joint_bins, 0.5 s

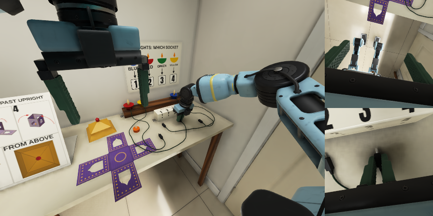R joints -29 138 39 73 117 -53 15, 664 -405 800, 24 2 -97, 4 -100 -1, 12. L joints 160 2 -81 75 123 -107 80, 429 -48 1104, 0 0 -100, 0 -100 0, 110. Torso joints 278. Base. Camera 232 -44 1203, 76 -42 -50, -48 -88 0

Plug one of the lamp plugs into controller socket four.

115 132 137 82 142 111 103 1 128 128 128 128 128 128 128 255 128 128 128 128
